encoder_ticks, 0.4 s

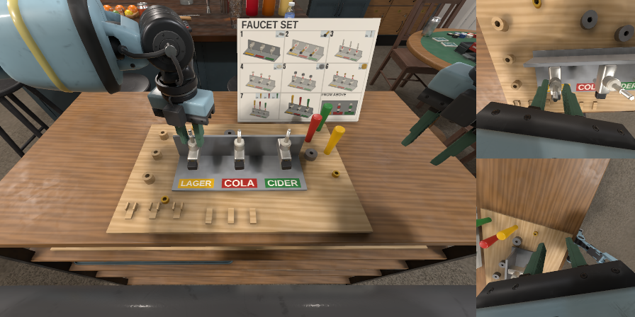R joints 152 66 -108 119 -70 97 -68, 405 -324 194, 0 0 -100, -86 -50 0, 40. L joints 132 28 -101 99 -76 85 -126, 496 106 124, 0 0 -100, -26 -97 0, 28. Torso joints 417. Base. Head 0 51. Camera 184 0 438, 63 0 -78, 0 -100 0
3776,2803,820,3406,1247,3148,1271,40,3554,2363,896,3170,1183,3013,613,28,417,0,0,2048,2047,2629

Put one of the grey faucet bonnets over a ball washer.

3776,2803,820,3406,1247,3149,1271,40,3558,2362,901,3166,1189,3020,611,37,417,0,0,2048,2047,2629
